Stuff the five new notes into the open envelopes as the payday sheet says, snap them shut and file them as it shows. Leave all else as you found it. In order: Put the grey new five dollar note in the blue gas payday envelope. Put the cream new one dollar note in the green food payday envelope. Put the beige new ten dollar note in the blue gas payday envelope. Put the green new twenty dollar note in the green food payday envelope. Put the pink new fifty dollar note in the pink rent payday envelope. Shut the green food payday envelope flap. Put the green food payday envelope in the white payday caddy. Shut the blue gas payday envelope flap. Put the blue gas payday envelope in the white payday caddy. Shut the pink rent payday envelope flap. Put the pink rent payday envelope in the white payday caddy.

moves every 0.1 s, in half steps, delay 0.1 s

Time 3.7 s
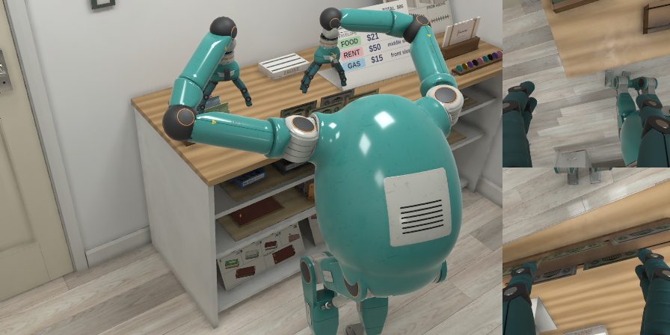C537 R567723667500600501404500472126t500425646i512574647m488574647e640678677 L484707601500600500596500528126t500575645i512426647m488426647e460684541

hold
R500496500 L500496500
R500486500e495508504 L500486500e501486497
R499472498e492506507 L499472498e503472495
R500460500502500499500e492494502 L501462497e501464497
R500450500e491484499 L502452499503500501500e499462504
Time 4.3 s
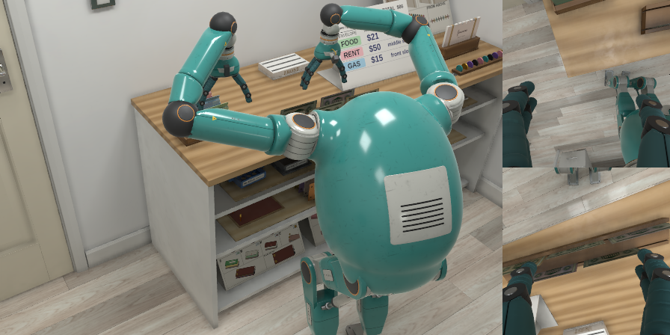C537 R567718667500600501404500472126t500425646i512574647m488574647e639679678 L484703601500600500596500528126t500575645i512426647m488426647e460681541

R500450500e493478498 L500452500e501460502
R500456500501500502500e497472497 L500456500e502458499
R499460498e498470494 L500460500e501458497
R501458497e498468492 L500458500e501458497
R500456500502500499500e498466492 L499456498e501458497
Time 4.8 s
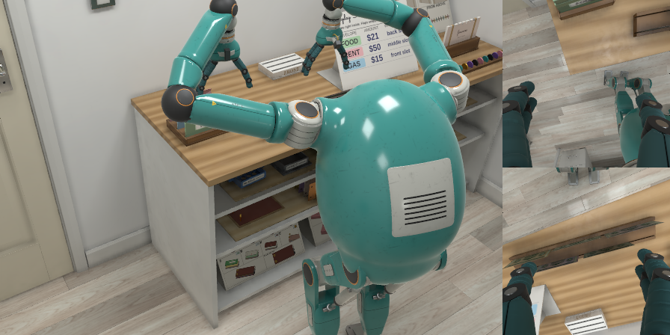C537 R567706666499600502404500472126t500425646i512574647m488574647e638672677 L484690601499600501596500528126t500575645i512426647m488426647e461670541

R500454500e497462490 L501454497e503454495
R500456500e498462488 L501456497e501458497
R502456499e500462487 L501458497503500501500e501458497
R500456500e502460485 L500458500503500501500e501456496
R499458498e503458482 L500456500e505450494
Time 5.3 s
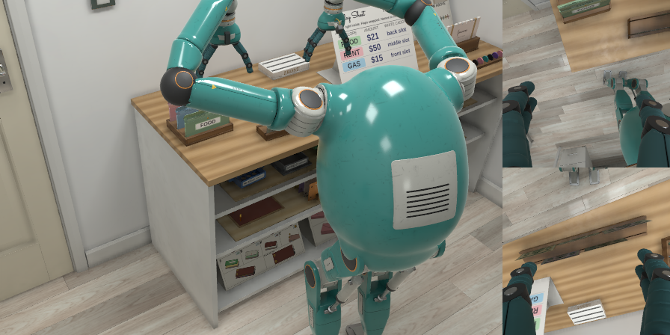C537 R567693666499600502404500472126t500425646i512574647m488574647e637662674 L484678600499600502596500528126t500575645i512426647m488426647e461658540

R499462498e502462480 L500458500e506448492
R500464500e502468479 L500462500e508446491
R499470503e500472475 L499468503498500501500e510444486
R499484504497500499500e502480474 L499480503e512442484
R499500504e499500484 L497494505498500501500e508464491
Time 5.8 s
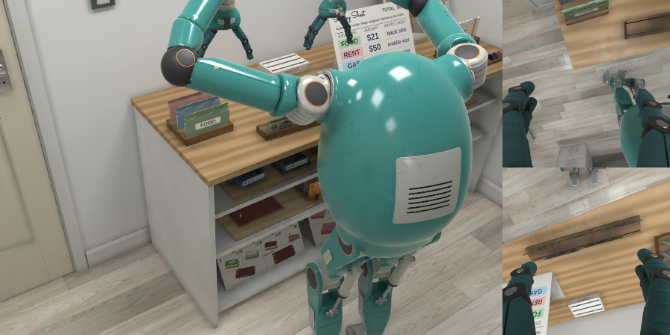C537 R567683666499600502404500472126t500425646i512574647m488574647e638652668 L484668601499600501596500528126t500575645i512426647m488426647e463644538

R499508503498500501500e497512497
L499504503
L500496500500498500500
hold
Rt500501500i500499500m500499500
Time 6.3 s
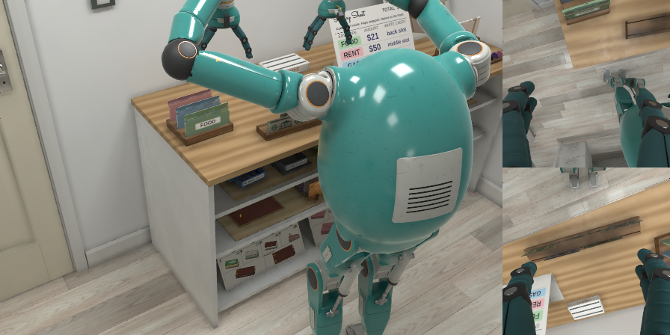C537 R567684667500600500404500472126t500425646i512574647m488574647e637653666 L484668602499600500596501529126t500575645i512426647m488426647e464639537

R518508503501504502500t500509500i500491500m500491500e526496502
R545526509501512504500t500512500i500488500m500488500e565492507 L500500500
R569542512500516508500t500511500i500489500m500489500e598492505
R582552514501520510500t500508499i500490499m500490499e612510503
R586550515502522512500t500507500i500489500m500489500
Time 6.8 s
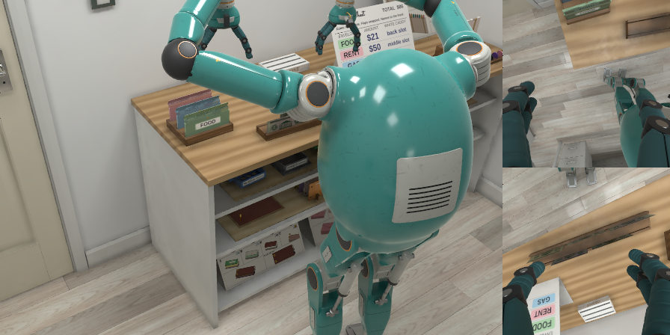C537 R577691669495600502402496480107t500437646i512561647m488561647e650652667 L484668601499600500596501529126t500575645i512426647m488426647e464639537

R587556517502522512500t500506500i500489500m500489500
R585552517502520512500t500506500i500488500m500488500
R585554517501520510500t500507500i500489500m500489500
R587554517501522510500t500507500i500489500m500489500
R586554515501522510500t500508500i500488500m500488500
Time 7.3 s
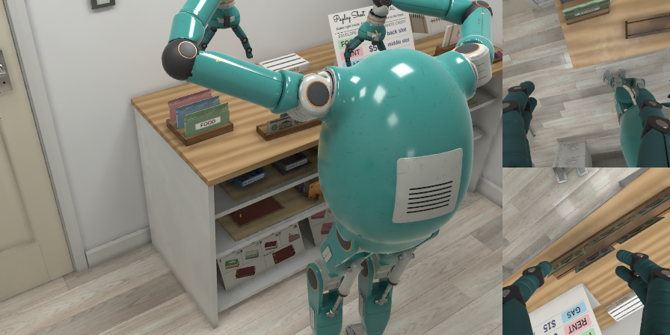C537 R601706674485599505401485500081t500447646i512545647m488545647e680660663 L484668601499600500596501529126t500575645i512426647m488426647e464639537

R585554515502520512500t500509500i500488500m500488500
R585554515502520512500t500509500i500488500m500488500
R574548515502518508500t500509500i500488500m500488500
R558538511502514506500t500509500i500488500m500488500
R536522508501510504500t500512500i500487500m500487500
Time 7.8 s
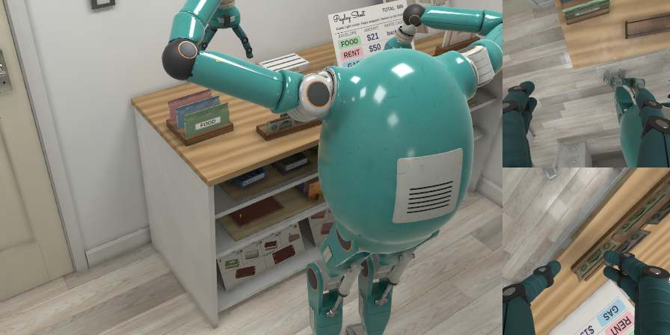C537 R622721678477597511405476518052t500459646i512528647m488528647e705664648 L484668601499600500596501529126t500575645i512426647m488426647e464639537

R516508503t500512500i500487500m500487500
Rt500512500i500494500m500494500
Rt500513500i500495500m500495500
Rt500513500
Rt500503499i500496499m500496499 B500501500
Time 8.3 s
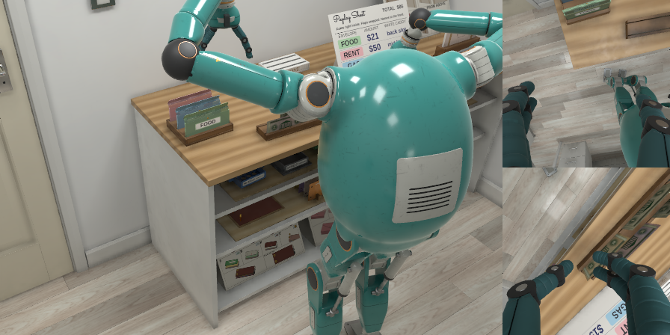C537 R626723679476596512406474521022t500476646i512516647m488516647e709664644 L484668601499600500596501529126t500575645i512426647m488426647e464639537

Rt500511495i500489496m500489496 B500504502
Rt500503499i500498499m500498499 B499508504
Rt500512497i500494498m500494498 B499512506
Rt500515494i500491496m500491496 B499517508
Rt500498502i500504502m500504502 B499521511
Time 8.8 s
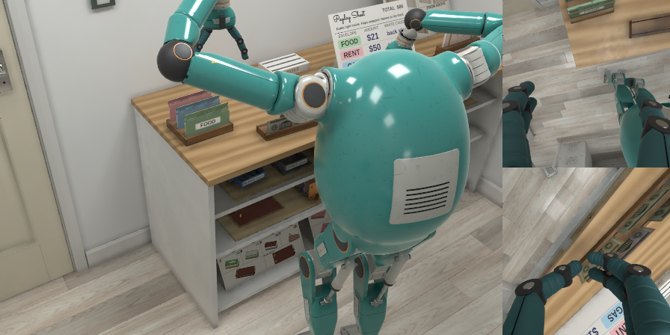C537 R620723678476596511405474520004t500488643i512509645m488509645e705664645 L480668598499600500595501530126t500575645i512426647m488426647e461639535

Rt500494503 B498525513
Ri500509503 B498528514
Rt500496502 B498531515
Rm500502500 B498533516
B497534517
